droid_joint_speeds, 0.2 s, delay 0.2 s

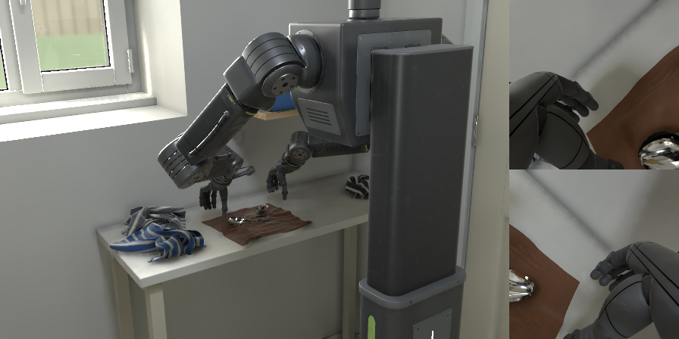R joints 34 27 -59 82 10 -55 56, 567 -126 850, 5 1 -100, 100 1 5, 63, tips 13 1 105, 17 77 106, 4 77 105, -10 77 102, -23 77 91. L joints 40 26 -70 81 13 -57 66, 558 92 847, 2 -3 -100, -100 0 -2, 60, tips 13 -4 105, 18 -75 105, 3 -77 105, -10 -76 102, -23 -78 91. Torso joints 853. Base. Camera -798 792 1420, 82 -50 -29, -53 -85 -3

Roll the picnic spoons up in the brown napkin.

[0.07, -0.12, -0.01, -0.21, 0.07, 0.05, -0.07, 0.38, 0.000, 0.013, 0.000, 0.000, -0.016, 0.000, 0.000, -0.015, 0.000, 0.000, -0.016, 0.000, 0.000, -0.021, -0.002, 0.04, -0.06, 0.00, -0.13, 0.04, 0.03, -0.06, 0.41, 0.000, -0.010, -0.001, 0.000, 0.012, 0.000, 0.000, 0.015, 0.000, 0.000, 0.014, 0.000, 0.001, 0.019, -0.002, 0.000, 0.000, 0.000, 0.00]
